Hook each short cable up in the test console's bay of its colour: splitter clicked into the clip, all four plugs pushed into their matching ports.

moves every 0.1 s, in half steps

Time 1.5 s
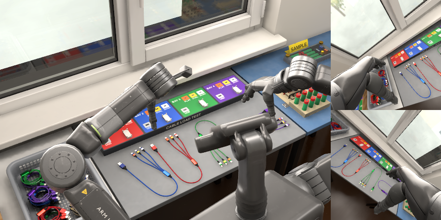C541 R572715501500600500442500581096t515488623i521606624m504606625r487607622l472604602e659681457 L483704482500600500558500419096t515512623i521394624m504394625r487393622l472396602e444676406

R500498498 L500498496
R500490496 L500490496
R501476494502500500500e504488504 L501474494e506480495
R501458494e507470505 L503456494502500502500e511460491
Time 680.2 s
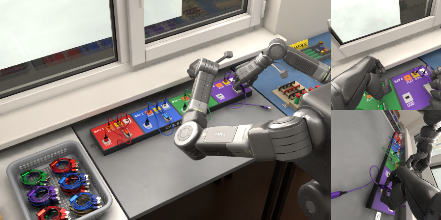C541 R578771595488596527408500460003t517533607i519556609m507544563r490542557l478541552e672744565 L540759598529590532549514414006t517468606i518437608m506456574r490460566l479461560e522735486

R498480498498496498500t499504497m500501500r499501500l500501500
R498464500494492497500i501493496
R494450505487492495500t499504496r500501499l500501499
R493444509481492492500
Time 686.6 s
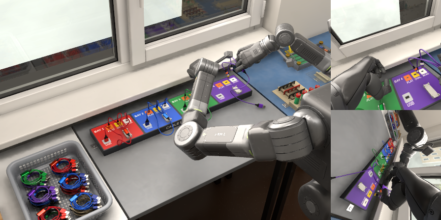C541 R575749599473585545414500449003t517533607i520556609m507545562r490543556l478542551e673739569 L540759598529590532549514414006t517468606i518437608m506456574r490460566l479461560e522735486

R493526509
R496524504i500492495
R500520500
R500522500
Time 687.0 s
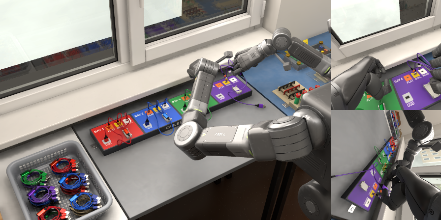C541 R574755601473585545414500449003t517533607i519556609m507545562r490543556l478542551e672740568 L540759598529590532549514414006t517468606i518437608m506456574r490460566l479461560e522735486

R496522504
R495522509
R495520509
R498512504
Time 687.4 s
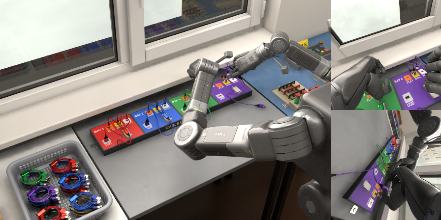C541 R573760603473585545414500449003t516533607i518556609m507545562r490543556l478542551e672741567 L540759598529590532549514414006t517468606i518437608m506456574r490460566l479461560e522735486

hold
R502498498
hold
hold
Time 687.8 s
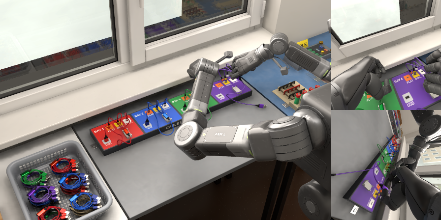C541 R572760603473585546414500449003t516533607i518556609m507545562r490543556l478542551e672742566 L540759598529590532549514414006t517468606i518437608m506456574r490460566l479461560e522735486

hold
hold
hold
hold
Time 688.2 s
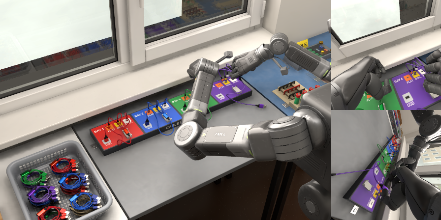C541 R572760603473585545414500449003t516533607i518556609m507545562r490543556l478542551e672742566 L540759598529590532549514414006t517468606i518437608m506456574r490460566l479461560e522735486

hold
hold
hold
hold
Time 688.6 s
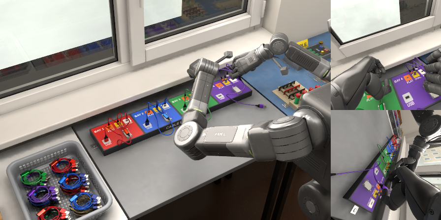C541 R573760603473585545414500449003t516533607i518556609m507545562r490543556l478542551e672742566 L540759598529590532549514414006t517468606i518437608m506456574r490460566l479461560e522735486

Lt504498501i499497503m500500501
Lt524487502i498478510m499498517r500501507l500500501
Lt541470495i500450508m497473544r498493532l499500514
Lt543455482i507430491m496421544r493453553l492479540
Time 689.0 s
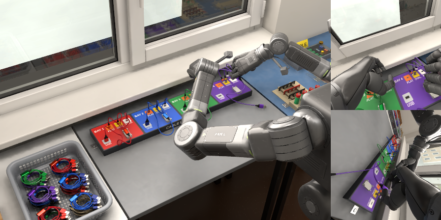C541 R573760603473585546414500449003t516533607i518556609m507545562r490543556l478542551e672742566 L540759598529590532549514414008t540457609i516415618m505454595r491461576l479462563e522735486

Lt523447470i507446483m499401515r491408534l482436537
Lt499454469i509470481m501417483r492407502l480422513
Lt491472479i505491490r499440478l484440488
Lt495490491i502500500m501490491
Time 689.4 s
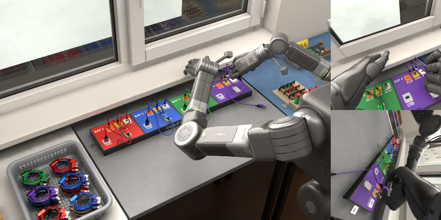C541 R573760603473585546414500449003t516533607i518556609m507545562r490543556l478542551e672742566 L540759598529590532549514414030t561400575i525361603m504350606r481363606l459388595e522735486

Lt498506505i495519514m499518513r502502502l498495495
Lt494522513i491550525m499567520r503548520l503520512
Lt482536514i492577519m501598489r506591501l512557511
Lt470544503i497567506m502582459r507589462l519575481
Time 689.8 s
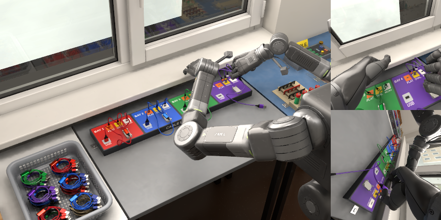C541 R573760603473585546414500449003t516533607i518556609m507545562r490543556l478542551e672742566 L540759598529590532549514414000t552417587i517411628m502415623r485408620l462405602e522735486

Lt472537495m504541452r505552450l516557459
Lt479524493m502510473r502514467l511523461
hold
Lt495502498i500503499r500500494l501499495
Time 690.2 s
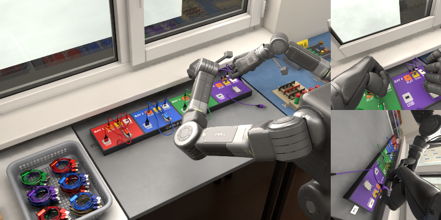C541 R573760603473585546414500449003t516533607i518556609m507545562r490543556l478542551e672742566 L540759598529590532549514414000t523454582i517449625m506456575r490460571l478462561e522735486

R500502498 L505498493500498502500t498501499i500503499
R498508498 L513496485503492508500l500500499
R498512500500502500500 L522496474507486511500t499501499
R500512502500506500500 L529494465510480517500
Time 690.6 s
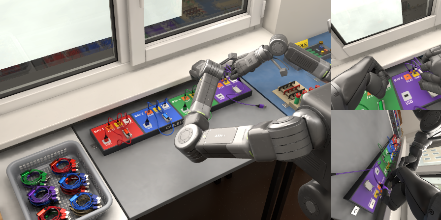C541 R572762603473585546414500449003t516533607i518556609m507545562r490543556l478542551e672742566 L542759596523591535553518417000t521456580i517453624m506457575r490460566l478461560e522737484

R502512502500512500500 L536492458510476519500
R504512502500514500500 L542490454512474521500
R506514501498512498500 L542492456512472523500
R504516500494508497500 L544494458512472525500e536532501
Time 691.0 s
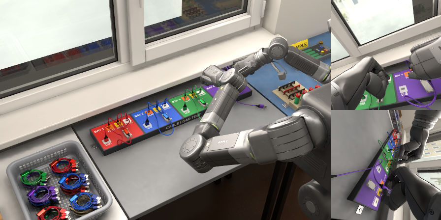C541 R573765604477585547410500457003t516533607i518556609m507545562r490543556l478542551e672744565 L549758587502589545563533430000t521456580i517453624m506457575r490460566l478461559e527745481

R500516498489504495500 L547496463512472523500e541528510
R498516496483500492500 L551498469512472523500e550528519
R496512496481498490500 L556500479512472523500e561526528
R498508498479498490500 L559502486512472523500e568522538
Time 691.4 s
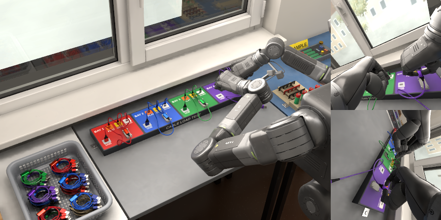C541 R573769603483591538409500458003t516533607i518556609m507545562r490543556l478542551e669743565 L558757581478583551569550447000t521456580i517453624m506457575r490460566l478461559e537751484

R498506498479498490500 L560504494512472523500e572516541
R498508498479498490500 L560506498510474521500
R498504500481500492500 L550502501510480517500
R500504498483500494500 L538502500507486513500
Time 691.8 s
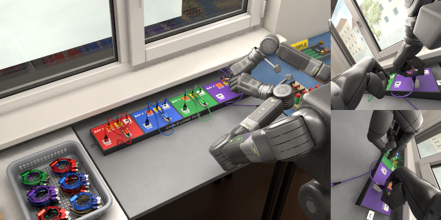C541 R573771603489597523410500457000t516536605i520550606m507545562r490543556l478542551e663740567 L569758581458574551568564464000t521456580i517453624m506457575r490460566l478461559e552753492

R500500498489500495500t502504499i501496499 L522500500505490510500
Rt502504499 L510498499
Ri500497499
Rt501505498i500496498
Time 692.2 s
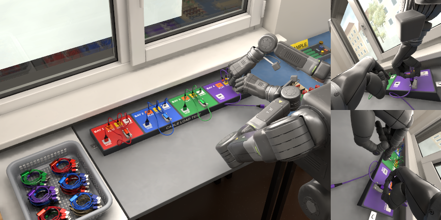C541 R573772602491598519410500457000t517538605i520549606m507545562r490543556l478542551e662739567 L572758581452571551567567469000t521456580i517453624m506457575r490460566l478461559e556753494

Rt501505498
L500498498
Rt500503500i500499500m500500499r499501499l500500499
Rt500501500i500500501m500500502r500500501l501499501
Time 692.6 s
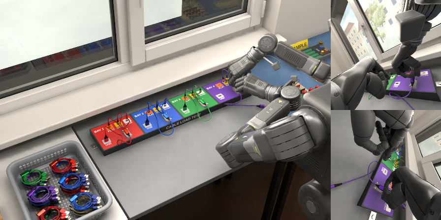C541 R573772602491598519410500457000t517538605i520549606m507545562r490543556l478542551e662739567 L572758581452571551567567469000t521456580i517453624m506457575r490460566l478461559e556753494

Rm500499503r500499503l501499502
Ri500500499m500499504l501499503
Rm500499503r500499503l500499503
Rm500500503
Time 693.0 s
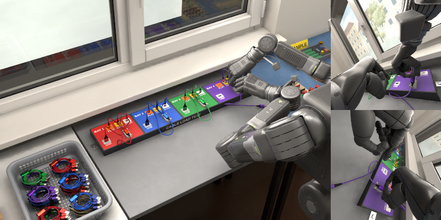C541 R573772602491598519410500457000t517538606i519550607m507544566r490542559l479541553e662739567 L572758581452572551567567469000t521456580i517453624m506457575r490460566l478461559e556753494

Ri500499500
Rt501502500r500500501
hold
Ri500498499
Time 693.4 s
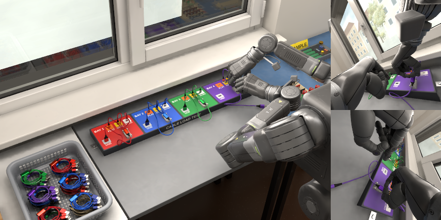C541 R573772602491598519410500457000t517538606i519550607m507544568r490542560l478540554e662739567 L572758581452572551567567469000t521456580i517453624m506457575r490460566l478461559e556753494

hold
hold
hold
hold
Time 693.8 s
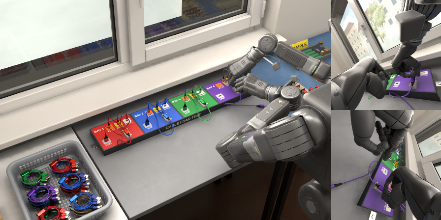C541 R573772602491598519410500457000t517538606i519550607m507544568r490542560l478540554e662739567 L572758581452572551567567469000t521456580i517453624m506457575r490460566l478461559e556753494

hold
R506496497498496498500
R512496499496492498500
R510500499
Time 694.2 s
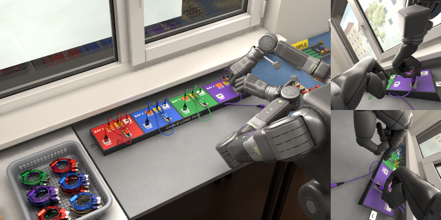C541 R574772602491598517411500454000t517538606i519550607m507544568r490542560l478540554e662738568 L572758581452572551567567469000t521456580i517453624m506457575r490460566l478461559e556753494

R504504500
R498506498
R494506497
R492506497
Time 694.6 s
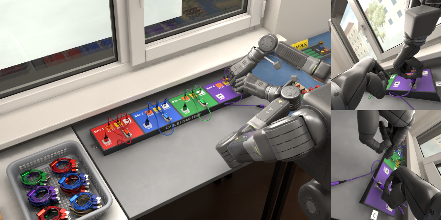C541 R574773603491598516411500454000t517538606i519550607m507544568r490542560l478540554e661738568 L572758581452572551567567469000t521456580i517453624m506457575r490460566l478461559e556753494

R492504499
R494502499
R496500498
R498500498t501506496i501494496m500500501l501500501
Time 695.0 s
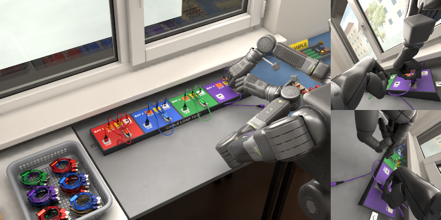C541 R573774603491598516411499454000t517538606i519550607m507544568r490542560l478540554e660738567 L572758581452572551567567469000t521456580i517453624m506457575r490460566l478461559e556753494

Rt503517489i504485489
Rt505525480i506478480m500500499r500500499l501500499
Rt505526479i506477479m500500497r500501497l500501498
Rt505526479
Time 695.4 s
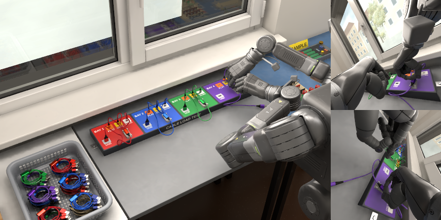C541 R573774603491598517411500454000t517539605i520549607m507544567r490542560l479540554e660738567 L572758581452572551567567469000t521456580i517453624m506457575r490460566l478461559e556753494

Rt505527479m500500497r500501497l500501498
Rt504524482i505480482m500501498l500501498
Rt503520486i504483486
Rt503516489i503486489m500500501r499500500l500500501
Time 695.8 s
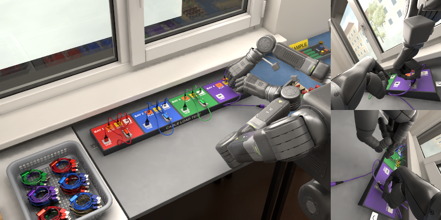C541 R573774603491598516411500454000t517540606i520549607m507545564r490543557l478542551e660738567 L572758581452572551567567469000t521456580i517453624m506457575r490460566l478461559e556753494

Rt503517488r500499501
Rt503518487i504485487
Rt504522484i505482484r500500501
Rt504524482i505480482
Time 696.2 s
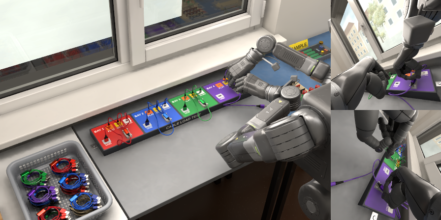C541 R573774603491598516411500454000t517540606i520549607m507544565r490542558l478541553e660738567 L572758581452572551567567469000t521456580i517453624m506457575r490460566l478461559e556753494

Rm500500499r500501499l501500499
Ri505480483
Rt504521484i505482484r500500499
Rt503520486i504483486
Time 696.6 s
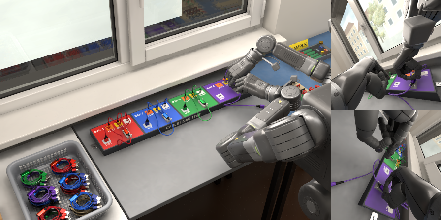C541 R573774603491598516411500454000t517540606i520549607m507544564r490543557l479541552e660738567 L572758581452572551567567469000t521456580i517453624m506457575r490460566l478461559e556753494

Rm500500501
Rr500500501l500500501
hold
hold
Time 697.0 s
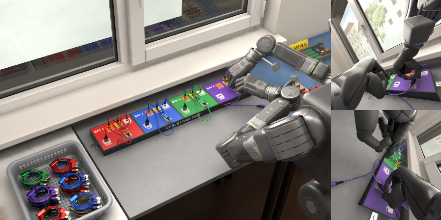C541 R573774603491598516411500454000t517540606i520549607m507544565r490542558l478541553e660738567 L572758581452572551567567469000t521456580i517453624m506457575r490460566l478461559e556753494

Ri504483485
Rt504521485
Rt504521484i505482484
hold
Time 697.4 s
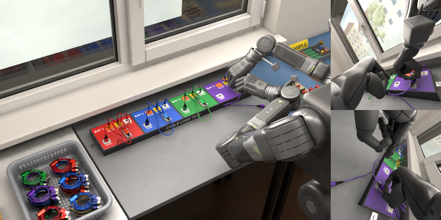C541 R573774603491598516411500454000t517540606i520549607m507544565r490542558l478541553e660738567 L572758581452572551567567469000t521456580i517453624m506457575r490460566l478461559e556753494

hold
Rt504522484r500500499
Rl500500499
hold
